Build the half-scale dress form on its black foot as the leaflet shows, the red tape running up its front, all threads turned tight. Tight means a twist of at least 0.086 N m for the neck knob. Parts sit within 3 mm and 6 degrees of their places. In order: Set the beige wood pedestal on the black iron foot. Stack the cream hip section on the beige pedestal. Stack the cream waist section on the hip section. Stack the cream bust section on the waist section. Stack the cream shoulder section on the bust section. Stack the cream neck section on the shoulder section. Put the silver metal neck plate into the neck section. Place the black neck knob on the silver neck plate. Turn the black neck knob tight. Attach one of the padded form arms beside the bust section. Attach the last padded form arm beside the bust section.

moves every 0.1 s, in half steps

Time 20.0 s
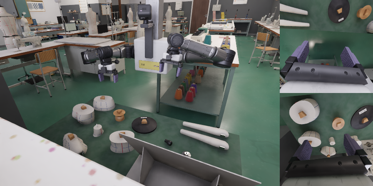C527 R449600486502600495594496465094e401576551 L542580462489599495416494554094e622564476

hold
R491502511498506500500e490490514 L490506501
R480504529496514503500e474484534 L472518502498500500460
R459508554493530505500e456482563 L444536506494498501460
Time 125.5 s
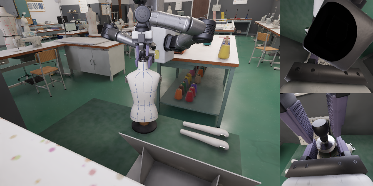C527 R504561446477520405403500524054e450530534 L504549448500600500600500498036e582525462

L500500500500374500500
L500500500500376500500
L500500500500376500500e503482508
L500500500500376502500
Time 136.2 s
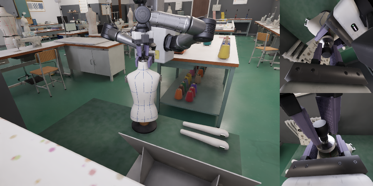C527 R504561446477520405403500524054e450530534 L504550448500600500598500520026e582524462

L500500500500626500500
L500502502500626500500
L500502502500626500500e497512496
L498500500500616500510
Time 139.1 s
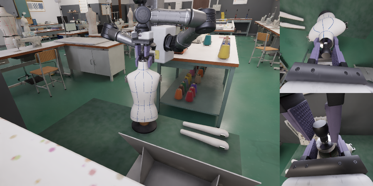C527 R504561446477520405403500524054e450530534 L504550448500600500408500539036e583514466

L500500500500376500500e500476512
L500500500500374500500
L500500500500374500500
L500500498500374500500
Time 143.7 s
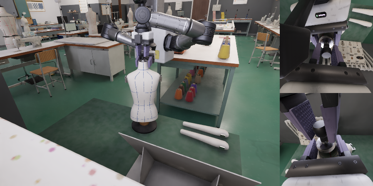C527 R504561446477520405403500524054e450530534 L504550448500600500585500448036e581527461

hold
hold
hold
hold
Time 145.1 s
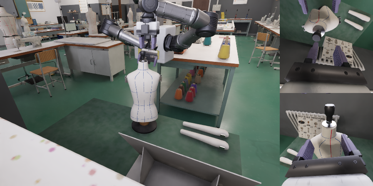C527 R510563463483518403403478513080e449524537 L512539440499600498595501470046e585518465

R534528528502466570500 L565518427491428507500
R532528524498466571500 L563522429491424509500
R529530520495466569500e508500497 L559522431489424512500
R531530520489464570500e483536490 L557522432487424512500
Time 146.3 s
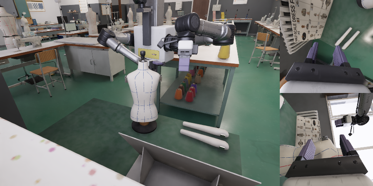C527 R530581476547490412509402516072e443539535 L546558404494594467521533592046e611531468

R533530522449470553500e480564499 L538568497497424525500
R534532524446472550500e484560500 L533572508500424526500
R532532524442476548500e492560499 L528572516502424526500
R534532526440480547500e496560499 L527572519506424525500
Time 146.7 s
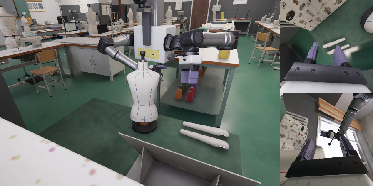C527 R537587480568479429534424555072e440552534 L553572406496594465465531588046e619538471

R534532526437482543500e496564503 L527572519507424525500e517520506
R534536526435486541500e499572504 L529574518510424527500e528530514
R534534526432490538500e506570503 L527570521510426527500
R538538525434494535500e512566502 L529576520512426527500
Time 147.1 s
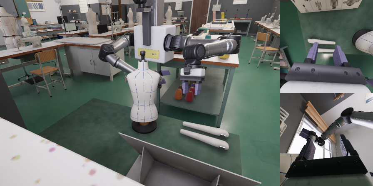C527 R544595485580472448544469584072e440565535 L559588410496595469420516558046e625544473

R540536525440496530500e515562504 L527574521514426526500
R537528517456498520500e520550501 L527576521513424524500
R529518508475500509500e518538502 L527576521513424524500
R519508504490500503500e510520501 L527578521513424524500
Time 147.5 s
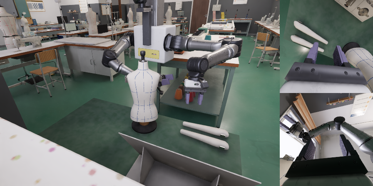C527 R551600488584469456546499589072e444576535 L564603414494597476400496509046e630549476

Re502510502 L527578521511426525500
R500500500 L527580523511426523500
R498500500500500500500 L529582522511426523500
L531586520511426523500
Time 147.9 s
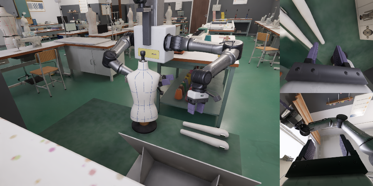C527 R551600488585469457546500589072e444577535 L570620418490597479412482457046e634554480

L529588520509428523500
L527592519509430521500
L522590515508434517500
L515578508506452511500
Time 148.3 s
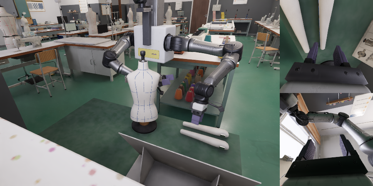C527 R551600489585469457546500589072e444577535 L575639422487597480445476420046e636557481

L506558501501472508500
L502532500501488504500
hold
hold
hold
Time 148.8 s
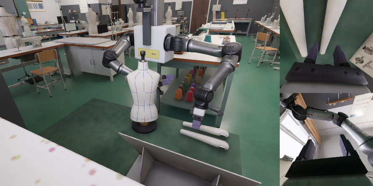C527 R551600489585469457546500589072e444577535 L576644422486597479452475416046e634559480

L497514494
L494530489
L492550487
L494560487500498500500
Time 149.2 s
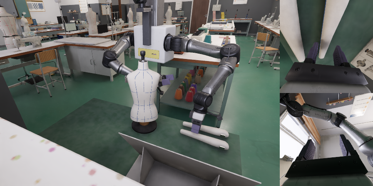C527 R551600488585469457546500589072e444577535 L575652420486597479452475416046e630560477

L497556490
L497542494498500500500
L500522498
L500508500
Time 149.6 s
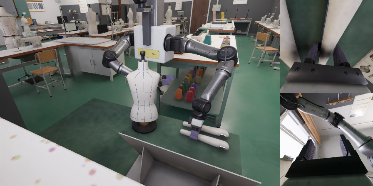C527 R551600489585469457546500589072e444577535 L574659419486597478452474416046e625562473

hold
L500500498500500500460
L500500500500500500460
L500500500500500500460
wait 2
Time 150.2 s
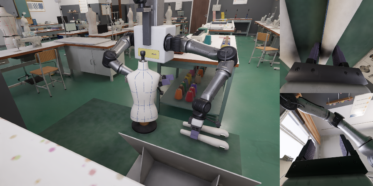C527 R551600489585469457546500589072e444577535 L574659419486597478452474416041e625562473

L500500500500500500464
hold
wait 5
L500482502
L501464504
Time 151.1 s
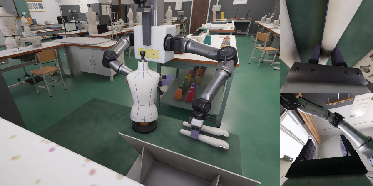C527 R551600489585469457546500589072e444577535 L574658419486597479452474416034e626562474

L493454507500504500500
L484458512502512500500
L462462519502532502500
L445466524503552504500
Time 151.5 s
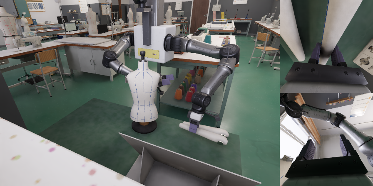C527 R551600489585469457546500589072e444577535 L571649421483597481444475421034e629560476

L435468527501568506500
L433470529501574510500
L436470531500578514500
L442470534498578518500
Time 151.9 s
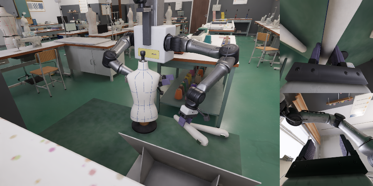C527 R551600488585469457546500589072e444577535 L557643427470595493414470458034e628560475

L451468539497576525500
L462466544496576529500
L478464549494574533500
L495462551493572537500
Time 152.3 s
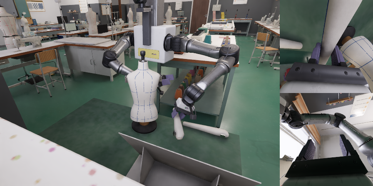C527 R551600489585469457546500589072e444577535 L549636436454588512412453507034e629560476

L511464551492568542500
L521468550490566546500
L527470549489562550500
L531470546485560555500
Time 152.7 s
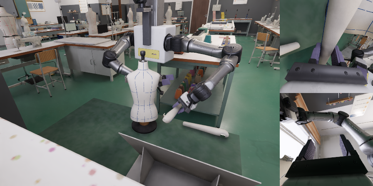C527 R551600489585469457546500589072e444577535 L552629447438572532444431546034e635560481

L532470544482556557500
L534470544480552559500
L535470546478548562500
L535468548476546564500
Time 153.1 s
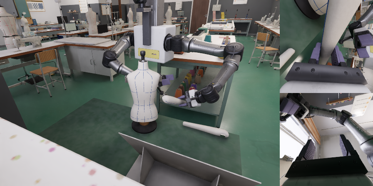C527 R551600489585469457546500589072e444577535 L558624455429552547489426566034e640560486

L527468553472540564500
L522468558471536567500
L509472563469532565500
L495476565468526563500
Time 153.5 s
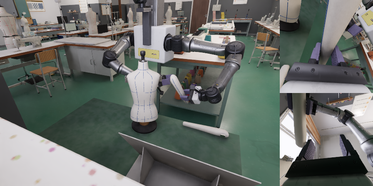C527 R551600489585469457546500589072e444577535 L564617467425526560544451576034e644559490

L477482566466522563500
L460486564468518561500
L446492564473512550500
L438496561479508535500
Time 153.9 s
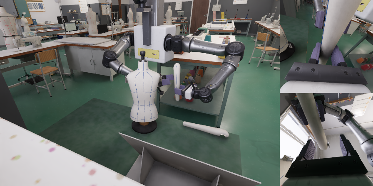C527 R551600489585469457546500589072e444577535 L556613481425509566566491575034e643560489

L446498550489504520500
L460498536
L480500519
L493500507
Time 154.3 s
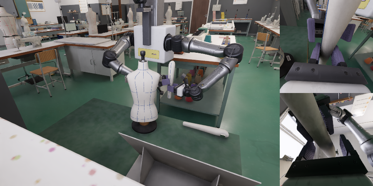C527 R551600489585469457546500589072e444577535 L548613489426505567567501574034e641561487

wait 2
R500500500500500500460
R500500500500500500460
R500500500500500500460
hold
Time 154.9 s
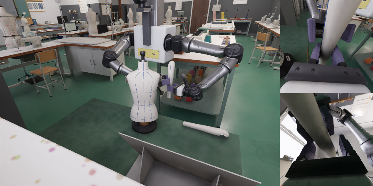C527 R551600489585469457546500589070e444577535 L548613489426505567567501574034e641561487

R500500500500500500460
R500500500500500500460
R500500500500500500460
R500500500500500500461
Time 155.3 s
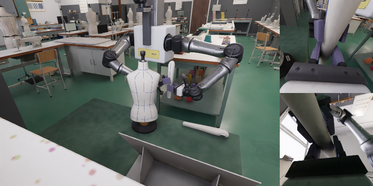C527 R551600488585469457546500589039e444577535 L548613489426505567567501574034e641561487

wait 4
L500500498498500500518
hold
hold
hold
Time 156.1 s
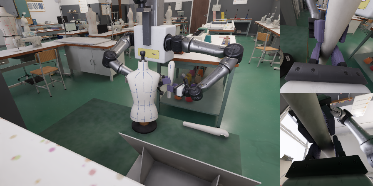C527 R551600488585469457546501589038e444577535 L548613489426505567567500574035e640561487

L500500500
hold
hold
hold
L507500493
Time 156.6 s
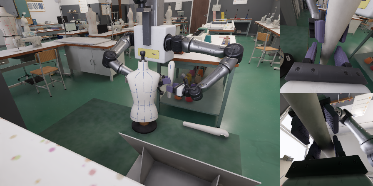C527 R551600488585469457546500589037e444577535 L548613489426506567567501574052e641561487

L518500483
L536500469
L552500454502500500500
R493500505500502500500 L554502452
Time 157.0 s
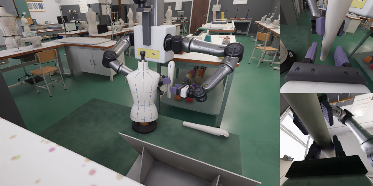C527 R551600488585469457546500589037e444577535 L553613484426506567567501574052e642560488

R478498515500504500500 L545502460
R454496531500510498500 L527502476
R426494547501516496500e425512541
R409492557499524496500e412514552 L500500500500500500500
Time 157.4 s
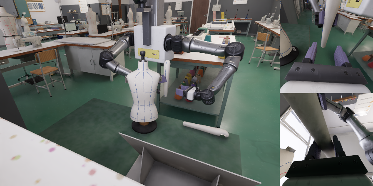C527 R542599494581468451552499586037e435579540 L561614477426505567567500574052e642560489

R399490560499528496500e410516563
R402490548497530496500e418514564
R405490529497530496500e431506558
R410492506496530499500e444502550
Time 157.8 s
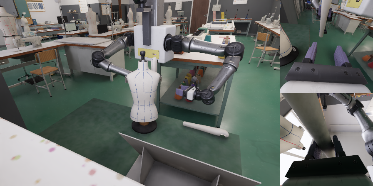C527 R523597504569466436568498573037e418581553 L561614477426505567567500574052e643560489

R411492484496532501500e452498545
R410492462496536501500e461496538
R410490444496538501500e472494528
R405492428498542502500e480492519
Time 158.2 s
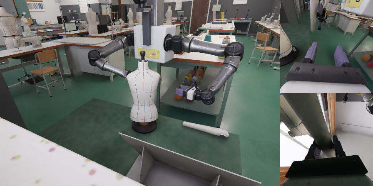C527 R504596498552465422583500555037e410580560 L561614477426505567567500574052e643560489

R400492417499546504500e486490512
R397492413501546504500e491492507
R397492411503544504500e494492503
R404492416502538502500e500492498
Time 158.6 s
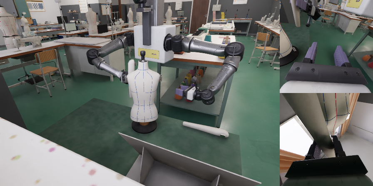C527 R484594480526466410596503527037e408578562 L561614477426505567567500574052e643560489

R418494420504532499500e507492489
R439498422504526499500e517498479
R461502419504522497500e528504470
R482506414504516497500e541502458
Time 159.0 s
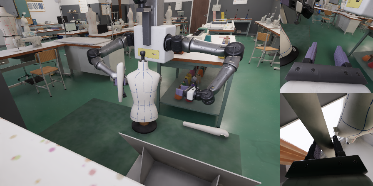C527 R470593464508468406600502508037e410578559 L561614477426505567567500574052e643560489

R502510411504512497500
R513510419
R520508437
R517506461500500500500
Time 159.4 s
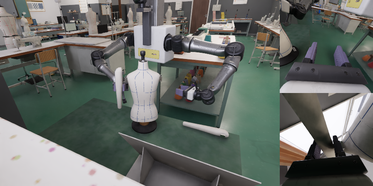C527 R470595449502469405600501502037e420579550 L561614477426505567567500574052e643560489

R510504483
hold
hold
hold
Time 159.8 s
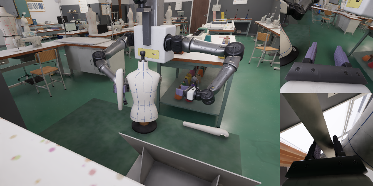C527 R472596446502469405600501502037e423580548 L561614477426505567567500574052e643560489

R504500501500500502500
R506502501
R504506501
R502510500
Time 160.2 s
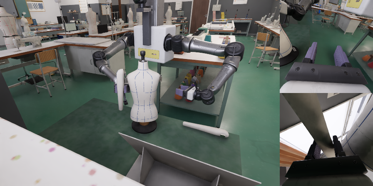C527 R473597446502469405600502502037e423580548 L561614477426505567567500574052e643560489

R500508500
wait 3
R500500500500500502500
R500502500
R500506498
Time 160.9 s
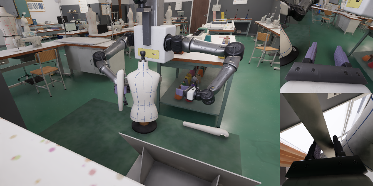C527 R473597446503469405600503502037e423581548 L561614477426505567567500574052e643560489

R500510500
R502512500
R500512500
R500512500
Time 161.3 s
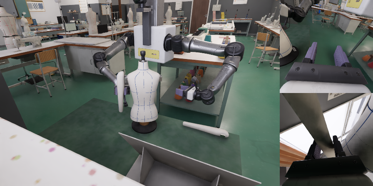C527 R473600446503469405600503502037e424582548 L561614477426505567567500574052e643560489

R500512500
R502512500
R502512500
R500512500
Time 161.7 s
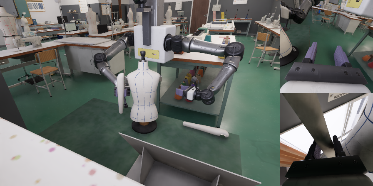C527 R473602446503469405600503502037e425584548 L561614477426505567567500574052e643560489

R500512500
hold
R502508502502500502500
hold
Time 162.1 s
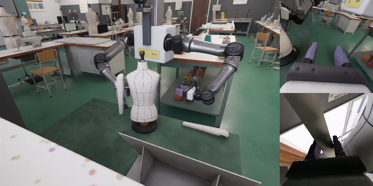C527 R472603446502469405600502502037e425585548 L561614477426505567567500574052e643560489

hold
R502508502e501492496
Re501492496
hold
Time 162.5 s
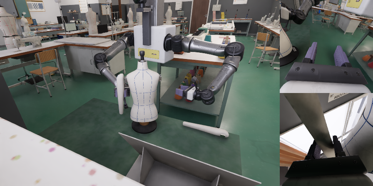C527 R472603446502469405600502502037e425584548 L561614477426505567567500574052e643560489

hold
hold
hold
R500500502500500500500
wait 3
R500500500
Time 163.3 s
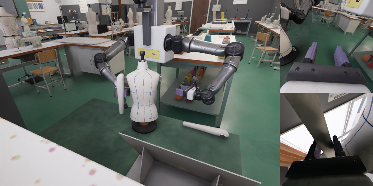C527 R473603446502469405600502502037e425584548 L561614477426505567567500574052e643560489

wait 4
R500500500500500500516
hold
hold
hold
R498500500
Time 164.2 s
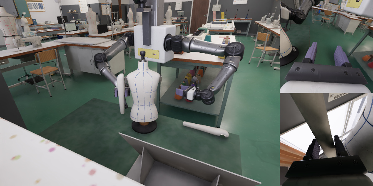C527 R473603446502469405600502502049e425584548 L561614477426505567567500574052e643560489

hold
hold
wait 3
R501504522502500502500
R500508546
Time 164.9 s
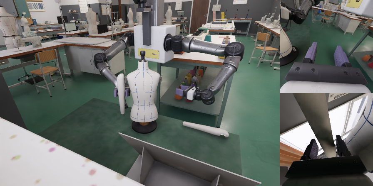C527 R473603447502469405600502502053e424584549 L561614477426505567567500574052e643560489

R496508573502500500500
R488506588505498495500
R469504597516496482500e428490564
R447504598526496466500e420482580
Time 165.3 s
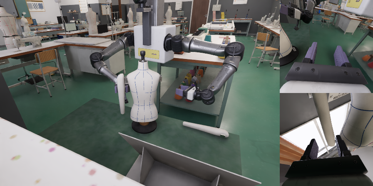C527 R470604464502475403600497503053e413584559 L561614477426505567567500574052e643560489

R434506594534500457500e419476588
R429508588542504454500e426470591
R433510584546508453500e433458586
R434508580550512453500
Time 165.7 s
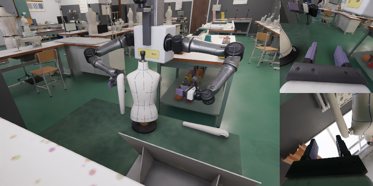C527 R457606483496503400594466495053e398578576 L561614477426505567567500574052e643560489

R438510575554516454500
R439510573557520456500
R443510572557526458500e469430555
R443510572557532460500e476426548
